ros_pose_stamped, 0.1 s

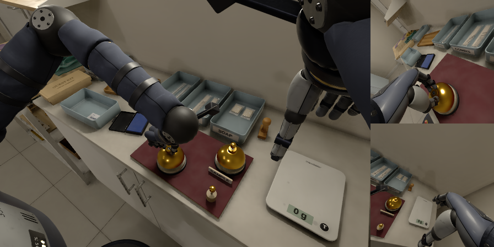R 501 -245 1205, 0 0 -100, 100 0 0, 96, tips 15 -12 123, 21 106 124, 4 106 125, -13 107 122, -28 104 102. L 459 27 948, 0 0 -100, -16 -99 0, 16, tips 15 -31 124, 24 -61 125, 6 -63 125, -10 -40 63, -21 -39 57. Camera 265 -272 1409, 46 52 -72, 71 -70 -5
right_pose: {position: {x: 0.5006, y: -0.2454, z: 1.2047}, orientation: {x: -0.707, y: -0.707, z: 0.000, w: 0.001}}
right_gripper: {position: 0.0960}
right_thumb: {thumb_x: 0.0149, thumb_y: -0.0120, thumb_z: 0.1231}
right_index: {index_x: 0.0211, index_y: 0.1056, index_z: 0.1242}
right_middle: {middle_x: 0.0039, middle_y: 0.1063, middle_z: 0.1253}
right_ring: {ring_x: -0.0125, ring_y: 0.1067, ring_z: 0.1216}
right_little: {little_x: -0.0281, little_y: 0.1043, little_z: 0.1022}
left_pose: {position: {x: 0.4594, y: 0.0274, z: 0.9478}, orientation: {x: -0.997, y: 0.081, z: -0.001, w: 0.000}}
left_gripper: {position: 0.0158}
left_thumb: {thumb_x: 0.0152, thumb_y: -0.0312, thumb_z: 0.1238}
left_index: {index_x: 0.0242, index_y: -0.0614, index_z: 0.1252}
left_middle: {middle_x: 0.0059, middle_y: -0.0627, middle_z: 0.1252}
left_ring: {ring_x: -0.0100, ring_y: -0.0402, ring_z: 0.0631}
left_little: {little_x: -0.0211, little_y: -0.0393, little_z: 0.0566}

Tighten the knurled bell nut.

right_pose: {position: {x: 0.5003, y: -0.2454, z: 1.2049}, orientation: {x: -0.708, y: -0.707, z: 0.000, w: 0.000}}
left_pose: {position: {x: 0.4590, y: 0.0281, z: 0.9456}, orientation: {x: -0.990, y: 0.139, z: -0.001, w: 0.000}}
left_gripper: {position: 0.0008}
left_thumb: {thumb_x: 0.0187, thumb_y: -0.0617, thumb_z: 0.1108}
left_index: {index_x: 0.0212, index_y: -0.0449, index_z: 0.1192}
left_middle: {middle_x: 0.0049, middle_y: -0.0462, middle_z: 0.1177}
left_ring: {ring_x: -0.0100, ring_y: -0.0402, ring_z: 0.0600}
left_little: {little_x: -0.0202, little_y: -0.0392, little_z: 0.0550}
